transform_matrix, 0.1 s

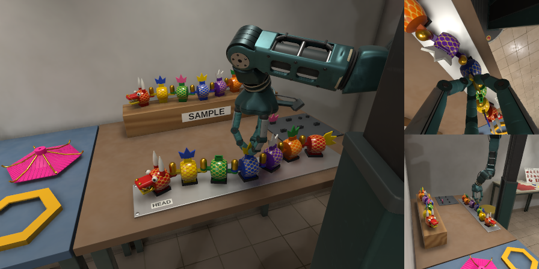R 181 217 877, -13 10 -99, -83 53 16, 2, tips 0 -7 153, 12 7 153, -7 4 152. Base. Camera -329 230 1187, 86 18 -47, 18 -98 -5
matrix: -0.541 -0.831 -0.129 0.181 -0.841 0.533 0.095 0.217 -0.011 0.160 -0.987 0.877; gripper: 0.002; thumb: 0.000 -0.007 0.153; index: 0.012 0.007 0.153; middle: -0.007 0.004 0.152
base: 0.000 0.000 0.000

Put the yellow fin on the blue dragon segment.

matrix: -0.541 -0.831 -0.129 0.181 -0.841 0.533 0.095 0.217 -0.010 0.160 -0.987 0.875; gripper: 0.005; thumb: 0.000 -0.008 0.153; middle: -0.008 0.004 0.151
